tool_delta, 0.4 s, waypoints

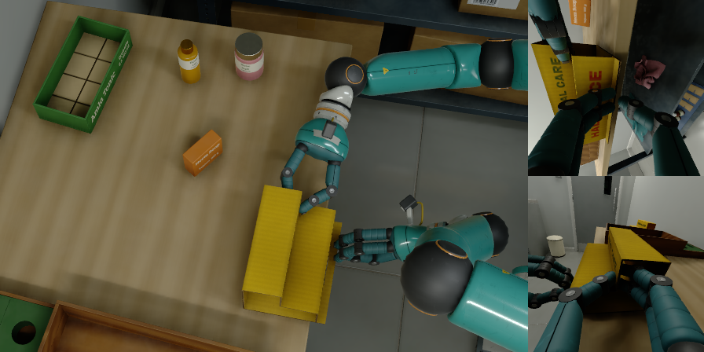R 58 1291 552, -34 18 -92, -93 -19 31, 0, tips 0 -7 144, 12 8 146, -12 5 146. L 134 1356 492, -92 38 1, 38 92 0, 3, tips 0 12 144, 12 -9 146, -12 -8 146. Base. Camera 2180, 0 91 42, 100 0 0

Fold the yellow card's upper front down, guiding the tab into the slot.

R499499500500500500501t500526484i500470481m500478488 L498503492499500501502t500501500i500498500m500497500 B500500500
